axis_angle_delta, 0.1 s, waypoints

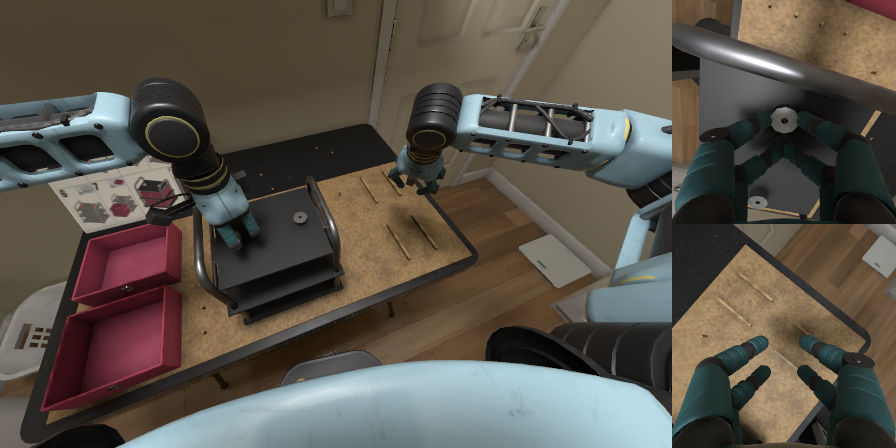R 471 -271 207, 32 -27 -91, -64 -77 0, 30, tips 18 -23 131, 19 23 131, -19 23 131, -19 -23 131. L 384 115 227, 0 0 -100, 90 43 0, 19, tips 19 18 129, 19 -17 130, -19 -5 126, -19 5 126. Base. Camera 124 -14 583, 56 -11 -82, -19 -98 0

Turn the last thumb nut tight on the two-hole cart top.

right position: 0.0 0.0 0.0; rotation: -0.99 -0.11 -0.02 0.1; gripper: 3.0; thumb: 0.0 0.0 0.0; index: 0.0 0.0 0.0; middle: 0.0 0.0 0.0; ring: 0.0 0.0 0.0
left position: -0.2 0.0 0.0; rotation: 0.01 0.00 -1.00 7.0; gripper: 0.5; thumb: 0.0 -2.6 -1.3; index: 0.0 4.0 -2.7; middle: 0.0 2.8 -2.1; ring: 0.0 -2.8 -2.1
base: 0.0 0.0 0.0
